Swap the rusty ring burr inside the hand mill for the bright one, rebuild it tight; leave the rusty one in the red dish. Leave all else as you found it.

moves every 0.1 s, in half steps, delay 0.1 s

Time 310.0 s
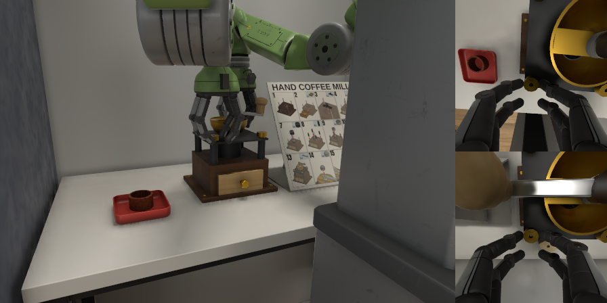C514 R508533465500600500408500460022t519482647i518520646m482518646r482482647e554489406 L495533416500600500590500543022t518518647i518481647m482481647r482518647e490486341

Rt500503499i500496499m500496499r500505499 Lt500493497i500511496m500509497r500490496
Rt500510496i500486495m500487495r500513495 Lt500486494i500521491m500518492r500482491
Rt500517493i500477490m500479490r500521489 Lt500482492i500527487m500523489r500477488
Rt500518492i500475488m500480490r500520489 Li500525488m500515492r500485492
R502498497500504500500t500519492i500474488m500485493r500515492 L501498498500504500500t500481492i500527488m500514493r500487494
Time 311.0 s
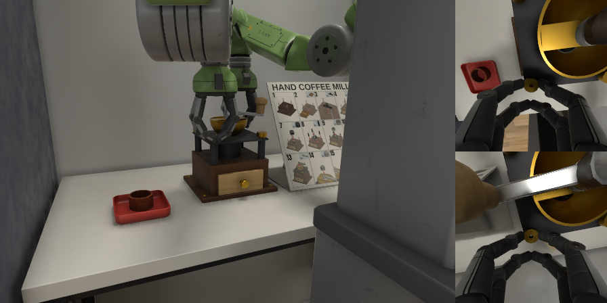C514 R509534465500600500400500491017t518484646i518517646m482505642r482495642e555490405 L493533416500600500599500512017t519517646i518483646m482494642r482505642e490484340

hold
hold
hold
hold
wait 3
R506498494500526500500 L496500495500524500500
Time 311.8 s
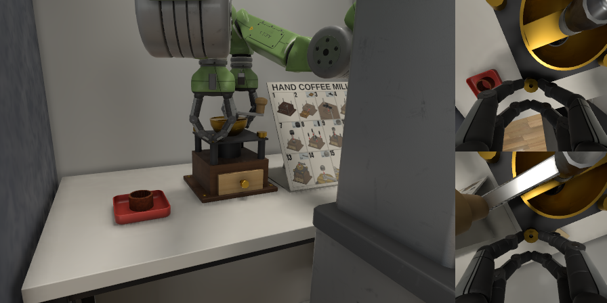C514 R510534465500600500400500502017t518484646i518517646m482505642r482495642e555490405 L493533416500600500600500501017t519517646i518483646m482494642r482505642e490484340

R509498494500550500500 L493500496500548500500i501526488
R510498495500562500500 L490498496500562500500i501526488
R509498494500558500500i499475489m500487493r500514493 L491498499501558498500i501525488
R506498494500538500500 L496498500501538498500i502526488
R502498497500518500500 Li502526488
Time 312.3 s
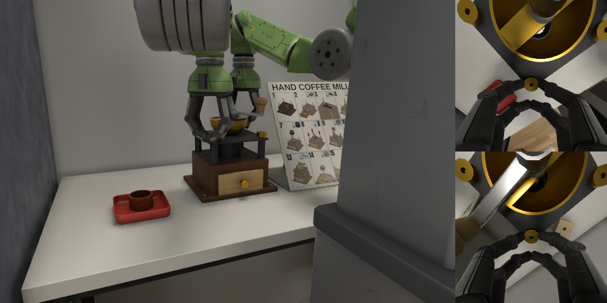C514 R511534464500600500409500541018t517484646i518518646m482506642r482495642e556491405 L491533416501600500592499461018t520517646i518483646m482494642r482505642e490482339

Rt501517492i499475489 Lt498481492i502526488
Rt500516493i499477490m500489494r500512494 Li502526488
Rt500515494i499479491m500490495r500511495 Li502526488
Rt500514494i499480491r500510495 Li502526488
Ri499480492m500491496r500510496 Li502526488
R503498502t500513494i499481492m500492496r500509496 Li503526488
Rt500513495i499481493m500493497 Li503526488
Rt500512495i499482493r500508496 L502500501i503526488
Ri499482493m500493497 Li503526488
Ri499483493m500494497r500507497 Li503526488m500513494
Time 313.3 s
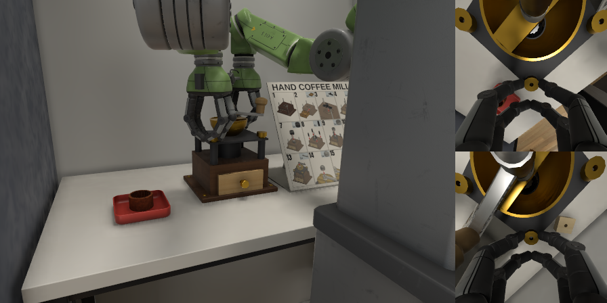C514 R511533464500600500411500545017t519484646i518517646m482506643r482494643e556491405 L491533416501600500591499460018t519517647i518483646m482494642r482505642e490482340

Ri499483493 L503498499i503526488
Rt500511496i499484494 Li503526488
Rt500506498i499492497m500497499r500503499 Lt499490496i502514495m500507497r500493497
Rt500501500i500499500m500499500r500501500 Lt500501500i500501500m500501500r500499500
Rt500499500i500501500m500501500r500499500 Li500499500m500499500r500501500
Rt500499500i500501500m500501500r500498500 L503500499t500501500i500499500m500499500r500501500
Rt500498500i500502500m500502500r500498500 Lt500502499i500499499m500498499r500502499
Rt500498500i500502500m500503500r500497500 Lt500503500i500498500m500498500r500502500
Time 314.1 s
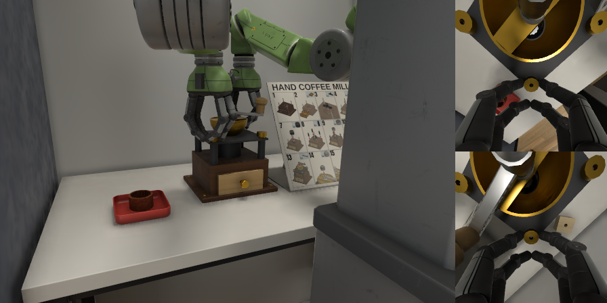C514 R511533464500600500411500545022t519482647i518520647m482508643r482492644e556491405 L491533416501600500591499459023t520519647i518480647m482492643r482507643e490482340

Rt500494499i500506499m500511501r500489501 Lt500505500i500495500m500491502r500511502
Rm500512502r500488502 Lt499503500m500489503r500513503
Rt499497500i500503500m500511502r500489502 Li500498500m500489503r500512503
Ri500499501m500506502r500493502 Lm500493502r500508502
R498498499500484500500m500504501 Lm500496501
